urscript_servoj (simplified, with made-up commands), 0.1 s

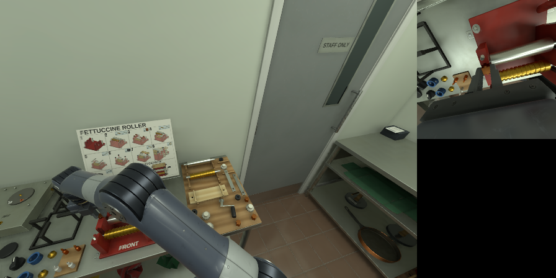R joints -52 59 47 -1 74 51, 442 484 132, 2 0 -100, 1 -100 0, 19. Torso joints 568. Base. Camera 26 134 748, 78 -20 -59, -25 -97 0
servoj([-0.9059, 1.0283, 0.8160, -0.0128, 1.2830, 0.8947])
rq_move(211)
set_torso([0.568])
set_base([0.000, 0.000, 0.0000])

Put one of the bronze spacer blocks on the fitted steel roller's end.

servoj([-0.9061, 1.0315, 0.8168, -0.0114, 1.2807, 0.8942])
rq_move(229)
set_base([0.000, 0.000, -0.0003])
